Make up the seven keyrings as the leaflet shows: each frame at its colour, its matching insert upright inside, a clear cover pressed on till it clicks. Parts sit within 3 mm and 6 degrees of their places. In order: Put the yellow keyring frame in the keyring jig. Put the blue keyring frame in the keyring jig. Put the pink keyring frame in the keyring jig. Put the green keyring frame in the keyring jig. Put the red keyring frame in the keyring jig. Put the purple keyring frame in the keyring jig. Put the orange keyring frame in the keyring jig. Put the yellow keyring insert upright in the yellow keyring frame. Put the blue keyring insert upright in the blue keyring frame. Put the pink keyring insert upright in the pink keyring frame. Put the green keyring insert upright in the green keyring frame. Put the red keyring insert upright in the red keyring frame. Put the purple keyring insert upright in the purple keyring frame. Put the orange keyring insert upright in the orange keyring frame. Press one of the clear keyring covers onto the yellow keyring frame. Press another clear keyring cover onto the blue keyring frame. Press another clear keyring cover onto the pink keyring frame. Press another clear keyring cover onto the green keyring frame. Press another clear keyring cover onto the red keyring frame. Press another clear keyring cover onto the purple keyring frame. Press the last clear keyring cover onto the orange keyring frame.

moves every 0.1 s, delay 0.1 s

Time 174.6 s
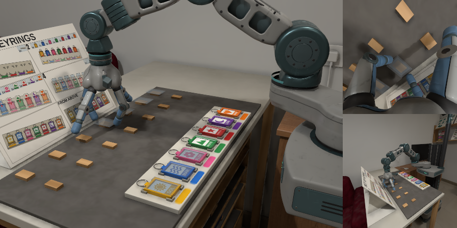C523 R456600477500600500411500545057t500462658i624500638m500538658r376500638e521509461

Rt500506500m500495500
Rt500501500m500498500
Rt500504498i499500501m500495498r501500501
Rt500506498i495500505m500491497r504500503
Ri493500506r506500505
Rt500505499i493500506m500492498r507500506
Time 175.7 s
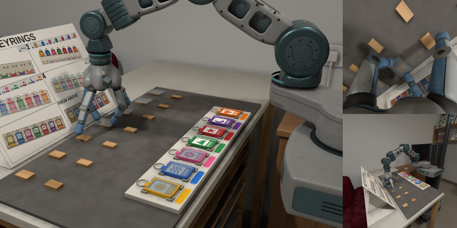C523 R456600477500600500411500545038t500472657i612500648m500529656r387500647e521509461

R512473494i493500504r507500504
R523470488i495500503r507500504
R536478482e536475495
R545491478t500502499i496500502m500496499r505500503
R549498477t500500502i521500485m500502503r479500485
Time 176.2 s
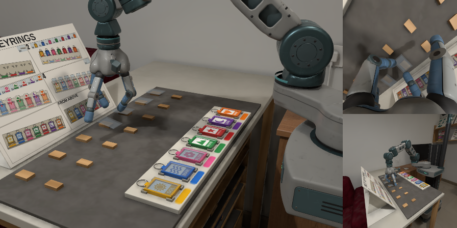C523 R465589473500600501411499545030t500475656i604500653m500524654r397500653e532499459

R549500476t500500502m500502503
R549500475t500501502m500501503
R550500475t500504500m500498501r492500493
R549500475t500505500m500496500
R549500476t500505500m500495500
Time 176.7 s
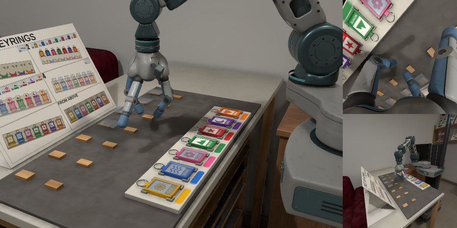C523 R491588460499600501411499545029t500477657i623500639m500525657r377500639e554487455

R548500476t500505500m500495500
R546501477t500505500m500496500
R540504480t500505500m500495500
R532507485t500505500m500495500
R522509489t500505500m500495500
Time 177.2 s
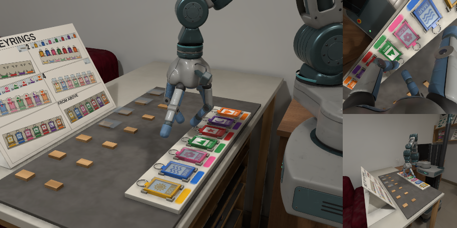C523 R515589448499600501411499545014t500485657i624500638m500518657r376500638e573480451

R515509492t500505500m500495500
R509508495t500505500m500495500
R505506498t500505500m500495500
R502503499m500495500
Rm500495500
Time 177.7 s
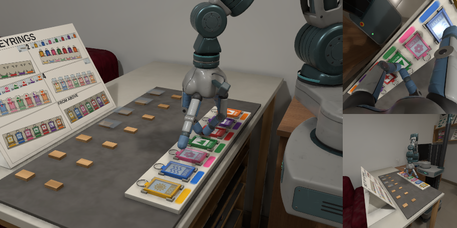C523 R523593444500600500411500545000t500492658i624500638m500511657r376500638e576480451

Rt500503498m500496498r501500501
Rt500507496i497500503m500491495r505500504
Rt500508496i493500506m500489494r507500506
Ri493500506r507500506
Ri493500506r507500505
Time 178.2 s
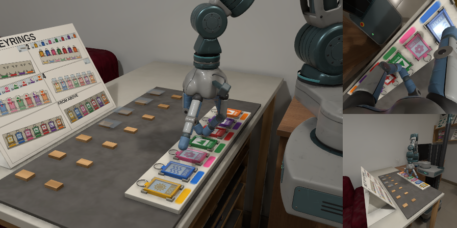C523 R523593444500600500411500545000t500494657i622500640m500509658r380500641e576480451

Ri493500505r507500505
R500499500t500506497i494500504m500490495r506500504
R498494501t500497499i499500500m500499497r500500501
R493488504t500483501i507500494m500516500r493500495
R479488510t500475500i511500491m500527500r488500491
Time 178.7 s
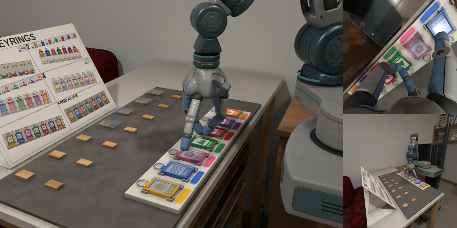C523 R523593444500600500411500545000t500494658i612500648m500509658r388500648e577480451

R465491517t500476500i509500493m500527501r492500493
R456496522t500483499r494500494e470512505
R454499523t500491500i503500498r497500497e466515506
R455500523e463513506
R453500523
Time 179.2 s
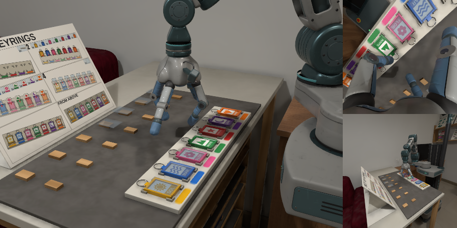C523 R507588452501600500411501545052t500465657i623500639m500536658r377500639e565484453

R452501523
R453500524500500501500
R453500523
R453501523
R456503522
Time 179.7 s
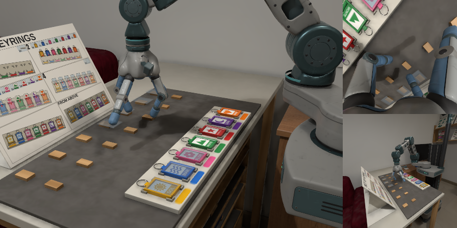C523 R480588466501600499411501545056t500463658i624500638m500538658r376500638e544492457

R460505520
R468508515
R477511511
R486510507
R493508504
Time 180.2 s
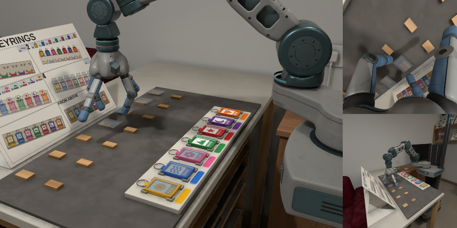C523 R461592475501600499411501545056t500463658i624500638m500538658r376500638e527502460

R497504501
hold
hold
hold
hold
R500505500e500506502
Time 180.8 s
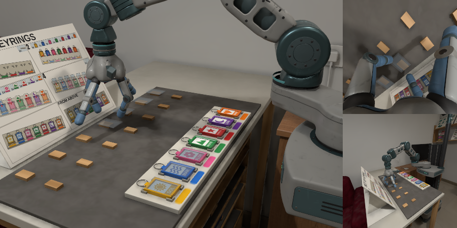C523 R459594476500600500411500545056t500463658i624500638m500538658r376500638e525504461

R500511500
R500514501
R499512500
R499509500
R500506500
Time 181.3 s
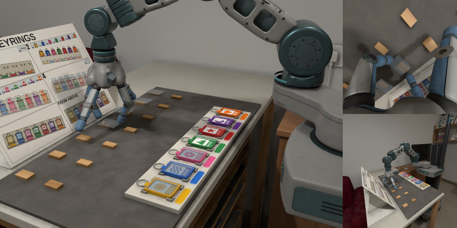C523 R459599476500600500411500545056t500463658i624500638m500538658r376500638e524507461

R501504500
hold
R500500500
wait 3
Rt500505500m500494500
hold
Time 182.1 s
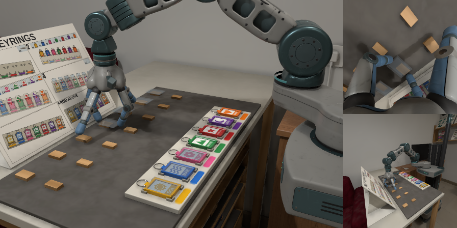C523 R459600476500600500411500545056t500463658i624500638m500538658r376500638e524508461

Rt500506500m500494500
Rt500502499m500498499
Rt500504498i499500501m500493497r503500503
Rt500505498i495500504m500491497r506500505
Ri493500506r507500506
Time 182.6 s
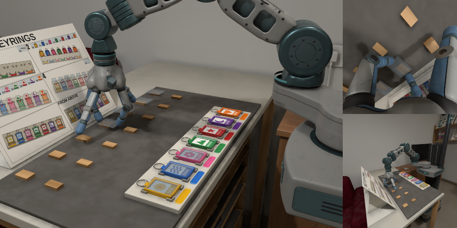C523 R459600476500600500411500545047t500468657i624500638m500533658r376500638e524508461

Rt500504499i493500506m500494498r507500505
Ri493500505m500493498r507500505
Ri493500505r507500505
Rt500504499i493500505r507500505
Rt500504499i493500505m500495499r507500505
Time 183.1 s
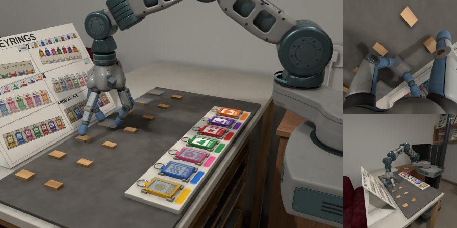C523 R459600476500600500411500545038t500470656i614500646m500527656r386500646e524508461

R500500500i493500505r507500504
R500493500i493500504r507500504
R502484499m500495498r508500504
R510474495
R521470490i496500502r506500503
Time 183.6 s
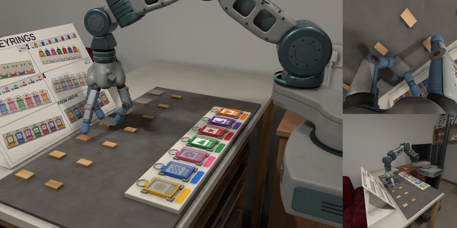C523 R459597476500600500411500545038t500471656i604500653m500527656r397500653e525506461

R533478483
R543490479i496500502
R547497477
R547499476
R547500476i498500501
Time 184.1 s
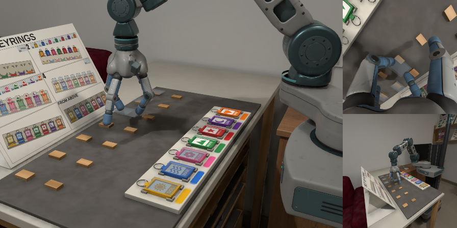C523 R477588467499600500411499545038t500471657i600500655m500527656r402500655e542493457

R547500476
R548500477
R547500477
R546500477
R543501478
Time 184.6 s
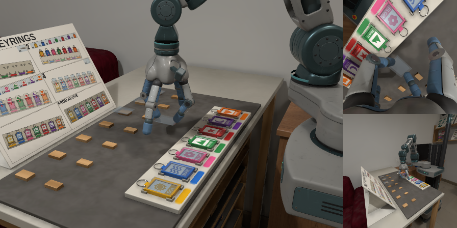C523 R502588454499600500411499545038t500471657i598500656m500527656r402500655e563483453

R537504481
R529507485
R520508490
R514509493
R509508495e504504498
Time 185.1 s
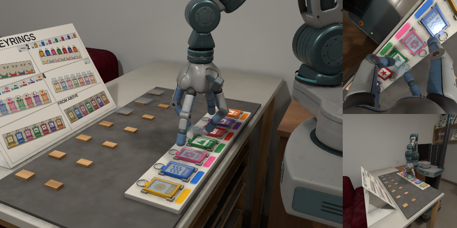C523 R519591446500600500411500545038t500471657i598500656m500527656r402500655e576480451

R505505497e502503499
R503502499
R499501500
hold
hold
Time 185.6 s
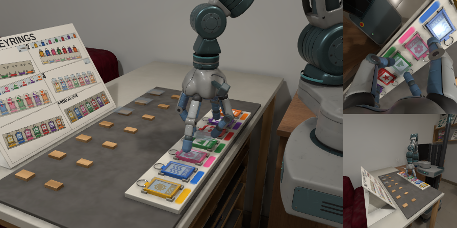C523 R522593444500600500411500545038t500471657i598500656m500527656r402500655e576480451

hold
hold
R500506500
R500512501
R500514501
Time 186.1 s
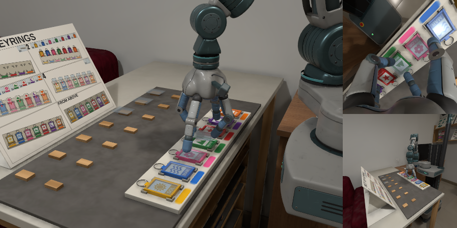C523 R523594444500600500411500545038t500471657i598500656m500527656r402500655e576481451

R500512500
R500507500
hold
hold
hold
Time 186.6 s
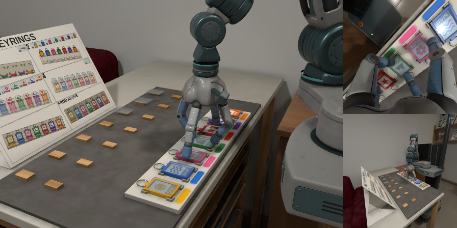C523 R523598444500600500411500545038t500471656i598500656m500528656r402500655e573481450

hold
R500502500
R500499500
R500497500
R500496500
hold
R500499500
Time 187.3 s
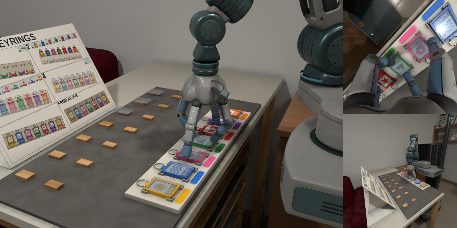C523 R523597444500600500411500545038t500471656i598500656m500528656r402500655e574481451

hold
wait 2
R500501500
R500503500
R500503500
R500502500
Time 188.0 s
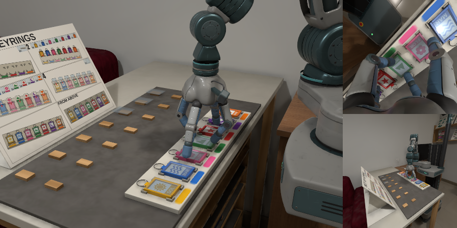C523 R523598444500600500411500545038t500471656i598500656m500528656r402500655e573481450

R500501500
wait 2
Rt500503499i502500499m500496498r498500499
Rt500498500i512500493m500501500r489500494
R500500500t500493501i520500487m500508501r480500488
Rt500492501i517500489m500510501r481500488
Rt500492501i514500490m500510501r486500490
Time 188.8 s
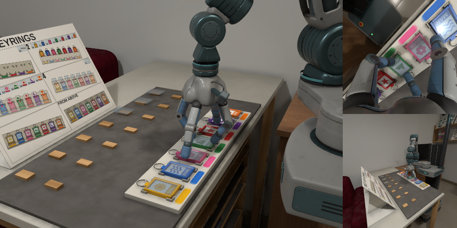C523 R523598444500600500411500545040t500469656i607500650m500529656r393500651e573481450

Ri509500493m500505501r490500492
Rt500499500i507500494
hold
R500495500
R500486501
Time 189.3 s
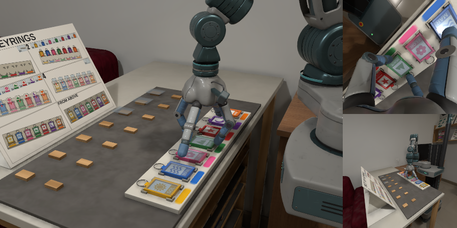C523 R523598444500600500411500545057t500462657i623500639m500538658r376500638e573481450

R492479508
R479477520
R467483531
R461492537
R459498540501500500500
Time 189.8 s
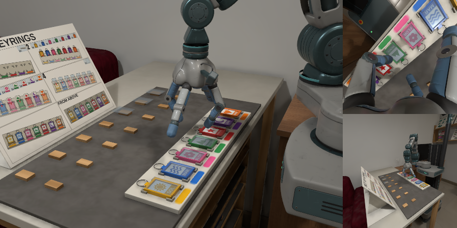C523 R515588452500600499410500545057t500462657i624500638m500538658r376500638e573481453

R459500541
R459501541
R458501540
R458501540e466520516
R458500541e466524518
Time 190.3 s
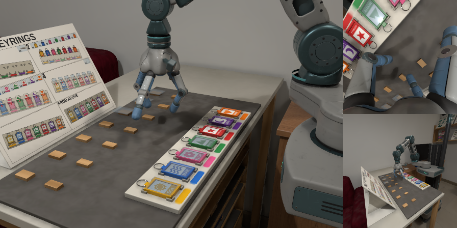C523 R493588473501600500410501545057t500462657i624500638m500538658r376500638e554488460

R459501541501501501500
R459503539
R464507533
R472511526
R482512518
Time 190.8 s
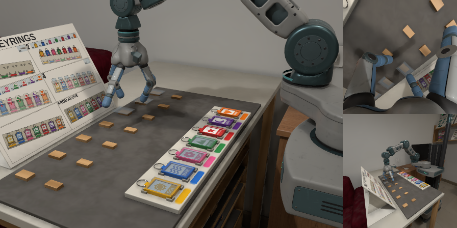C523 R472589494501600500411501545057t500462657i624500638m500538658r376500638e536501469

R489511510
R495507504
R498504501
hold
hold
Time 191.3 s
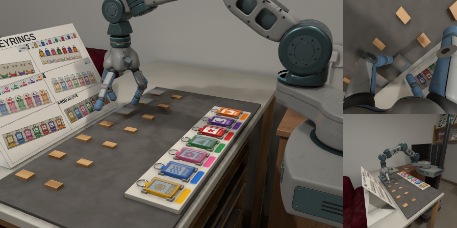C523 R467594499500600500411500545057t500462657i624500638m500538658r376500638e530507472

hold
hold
R499505500
R498510501
R498513501
R498513501
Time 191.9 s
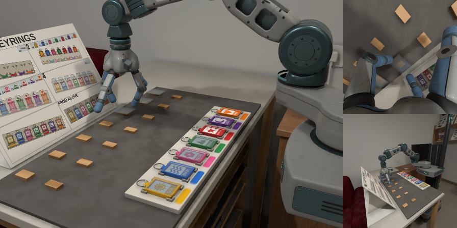C523 R466596500500600500411500545057t500462657i624500638m500538658r376500638e529508472

R498509501
R499506501
R500503501
hold
R500500500
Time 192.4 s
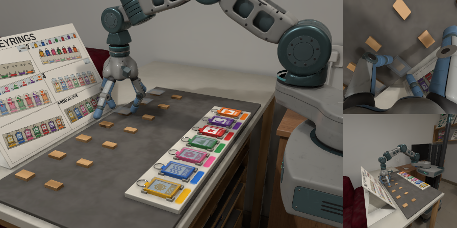C523 R466600500500600500411500545057t500462657i624500638m500538658r376500638e528510473

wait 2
Rt500505500m500495500
hold
Rt500505500m500495500
Rt500505500m500495500
Rt500502500m500497499
Rt500504498i496500504m500492497r503500502
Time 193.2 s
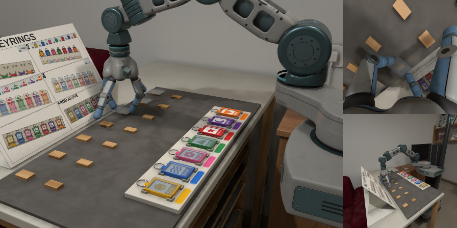C523 R466600500500600500411500545047t500468658i624500638m500534658r376500638e528510473

Rt500504498i493500506m500492497r506500505
Rt500506498m500490497r507500506
Rt500505499i493500505r507500505
Ri493500505m500494498r507500505
Ri493500505r507500505
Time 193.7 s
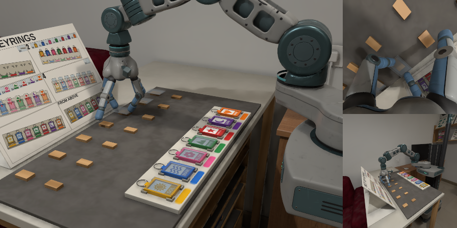C523 R466600500500600500411500545038t500471656i616500645m500528656r384500645e528510473

R500496500i493500505r507500505
R500488500i493500505r507500505
R506478496i493500504r507500504
R517470490i493500504r507500504
R529472483i494500503r508500504
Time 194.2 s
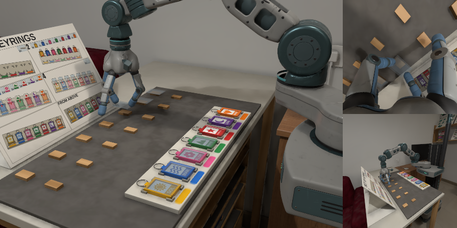C523 R467594499500600501411499545038t500471656i606500652m500528656r394500651e529507472

R540484476i494500503r507500504e539474490
R546496472
R548499471i496500502r503500502
R548500470
R548500470
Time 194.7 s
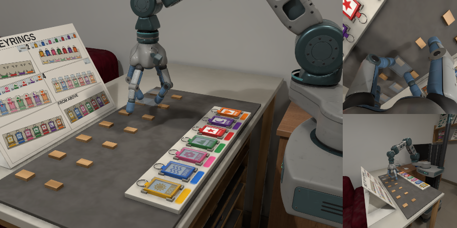C523 R489588486499600501411499545038t500471656i599500655m500528656r402500656e549493466

R548500471
R548500471
R547500471
R546500472
R542502475
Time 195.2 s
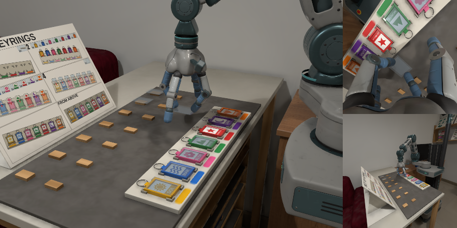C523 R514588470499600501411499545038t500471657i598500656m500528656r402500656e571483458

R535505479
R527508483
R519510488
R511510492
R506507496
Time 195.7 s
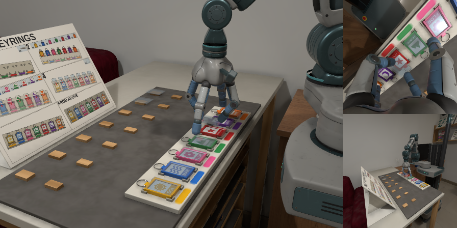C523 R530592461500600501411499545038t500471657i598500656m500528656r402500656e584479455

R503504498
hold
R500501500499500500500
hold
hold
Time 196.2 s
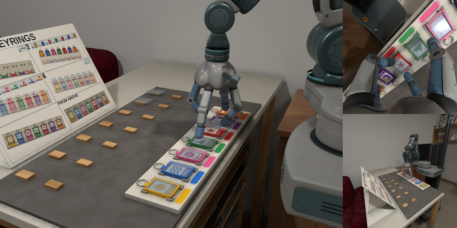C523 R531593460500600500411500545038t500471657i598500656m500528656r402500656e584479455

hold
R500506500
R500512501500499500500
R500514501
R500511500
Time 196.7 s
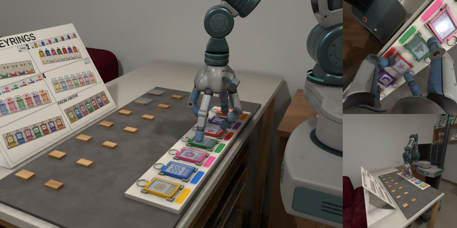C523 R531597460500600500410500545038t500471657i598500656m500528656r402500656e582480455

R500506500
R500505500
hold
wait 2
R500502500
R500499500
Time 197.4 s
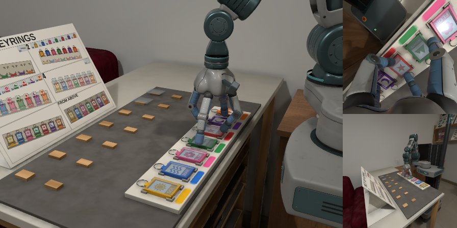C523 R531598460500600500410500544038t500471656i598500656m500528656r402500656e580480455

R500497500
R500496500
hold
hold
hold
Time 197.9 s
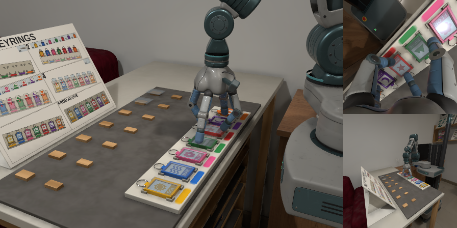C523 R531597460500600500410500544038t500471657i598500656m500528656r402500656e581480455

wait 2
R500501500
R500502500
R500503500
hold
R500501500
hold
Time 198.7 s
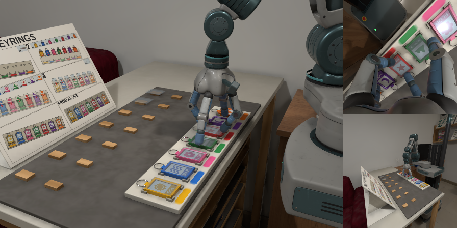C523 R531598460500600500410500544038t500471657i598500656m500528656r402500656e580480455

hold
Rt500502499i502500499m500495499r497500498
Rt500498500i512500493m500501500r488500493
R500500500t500493501i519500488m500507501r483500490
Rt500491501i523500484m500510501r479500486
Rt500491501r486500490
Rt500496501i510500492r491500493
